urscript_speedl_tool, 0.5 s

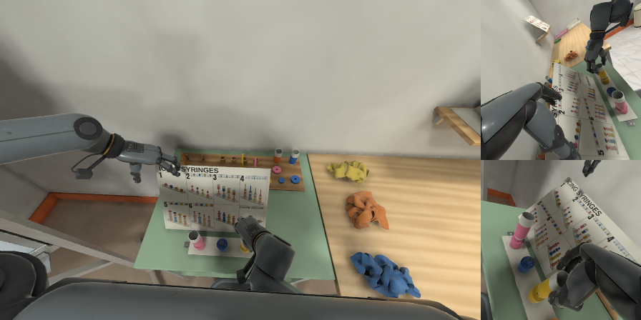R 16 642 164, 1 100 1, -48 0 88, 44, tips 17 16 123, 26 76 125, 6 76 124, -13 40 63. L -260 471 309, 0 100 0, -96 0 -29, 96, tips 17 12 122, 29 -106 123, 6 -107 125, -13 -40 66. Base. Camera 786, 0 79 62, 100 0 0

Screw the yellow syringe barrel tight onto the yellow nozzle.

speedl(in_tool([0.003, -0.004, 0.000, 0.00, 0.00, -1.97]), a=5) # right
rq_move(139) # right
set_thumb([0.000, 0.000, 0.000]) # right
set_index([-0.001, 0.002, 0.000]) # right
set_middle([0.000, 0.000, 0.000]) # right
set_ring([0.000, 0.001, 0.003]) # right
speedl(in_tool([0.000, 0.000, 0.000, 0.00, 0.00, 0.00]), a=5) # left
rq_move(0) # left
set_thumb([0.000, 0.000, 0.000]) # left
set_index([0.000, 0.000, 0.000]) # left
set_middle([0.000, 0.000, 0.000]) # left
set_ring([0.000, 0.000, 0.000]) # left
set_base([0.000, 0.000, 0.000])
